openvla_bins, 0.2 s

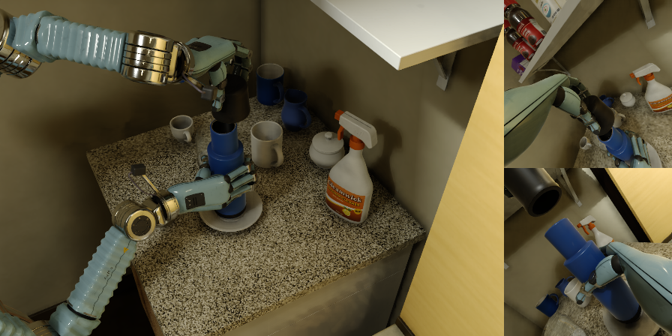R -60 -16 1168, 6 -57 82, 100 -1 -8, 64, tips 15 45 129, 25 125 127, 6 128 127, -11 133 122, -28 152 106. L -45 -145 981, 8 64 76, -48 70 -53, 71, tips 17 -48 129, 25 -135 128, 6 -135 127, -11 -128 122, -28 -131 106. Camera 956, -1 -71 -70

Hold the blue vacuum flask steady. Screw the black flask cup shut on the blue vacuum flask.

129 131 131 128 128 128 118 128 128 128 128 128 128 128 128 128 128 128 128 128 128 128 122 132 139 125 118 121 132 128 128 128 128 128 128 128 128 128 128 128 128 128 128 128
